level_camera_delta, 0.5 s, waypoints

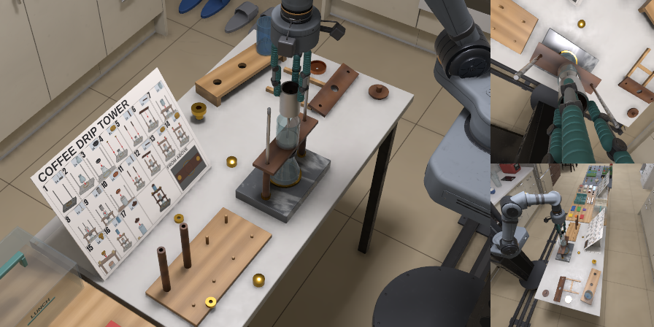R 102 1048 1162, 0 100 1, -65 -1 76, 46. Base. Camera 1369, 0 74 67, 100 0 0

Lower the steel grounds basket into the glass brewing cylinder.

R500534500500500500496 B500500500
